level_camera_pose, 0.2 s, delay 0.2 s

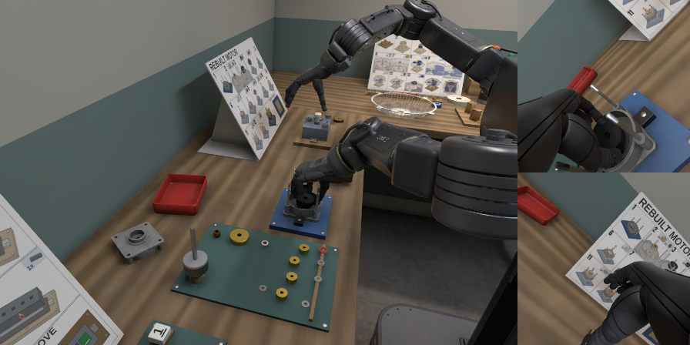R 135 321 897, 0 100 0, -96 0 28, 81, tips 13 -10 103, 18 89 104, 3 90 105, -11 90 102, -24 88 86. L 113 436 628, -10 99 4, 93 11 -35, 21, tips 12 -16 104, 12 -62 105, 5 -38 53, -9 -36 47, -18 -35 42. Base. Camera 482, 1 51 86, 100 -2 0
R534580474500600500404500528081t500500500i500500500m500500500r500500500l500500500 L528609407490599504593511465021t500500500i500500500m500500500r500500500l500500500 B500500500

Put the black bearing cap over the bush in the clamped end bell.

L528610407495600501593505465006t502487497i501512497
